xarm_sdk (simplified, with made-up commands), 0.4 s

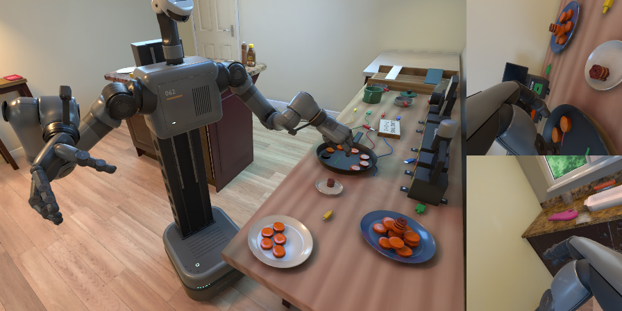R 488 -390 292, 78 43 -46, 44 -89 -9, 96, tips 17 -13 122, 29 106 123, 6 107 125, -18 107 121. L 526 375 89, 6 54 -84, -99 -3 -10, 24, tips 17 -19 124, 26 -74 125, 6 -44 75, -13 -40 67. Camera 953 -345 576, -71 44 -54, 56 82 -7
right.set_servo_cartesian([488.3, -389.9, 292.2, -169.1, -61.8, 16.5])
right.set_gripper_position(850)
right.move_thumb(16.8, -12.7, 121.9)
right.move_index(29.1, 106.0, 123.5)
right.move_middle(5.6, 107.0, 124.6)
right.move_ring(-18.0, 106.8, 121.1)
left.set_servo_cartesian([525.9, 374.5, 88.6, -173.5, 32.6, -84.7])
left.set_gripper_position(211)
left.move_thumb(16.6, -18.6, 123.7)
left.move_index(26.0, -74.0, 124.7)
left.move_middle(5.6, -43.8, 74.9)
left.move_ring(-13.1, -40.2, 66.7)

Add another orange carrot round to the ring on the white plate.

right.set_servo_cartesian([488.5, -389.8, 292.1, -169.1, -61.8, 16.5])
left.set_servo_cartesian([515.4, 425.3, 87.3, -172.8, 35.5, -67.8])
left.move_thumb(16.5, -18.5, 123.7)
left.move_index(25.9, -74.1, 124.6)
left.move_middle(5.6, -43.8, 75.0)
left.move_ring(-13.1, -40.4, 66.6)
